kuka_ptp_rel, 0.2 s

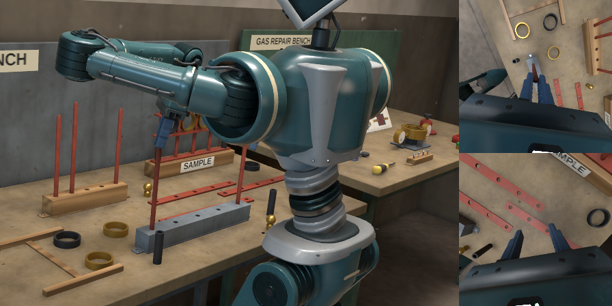R joints 74 70 -87 89 -88 64 -28, 490 -398 153, 18 19 -96, 71 -71 0, 52. L joints 100 41 -94 133 -88 98 151, 328 156 276, 10 18 -98, 87 -50 0, 11. Torso joints 435. Base. Camera -726 1133 700, 62 -73 -29, -73 -67 12

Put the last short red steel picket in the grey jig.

L: PTP_REL {A1 -0.53, A2 -0.03, A3 -0.45, A4 0.14, A5 -0.79, A6 -0.32, A7 0.19}
L: GRIP(0.3)
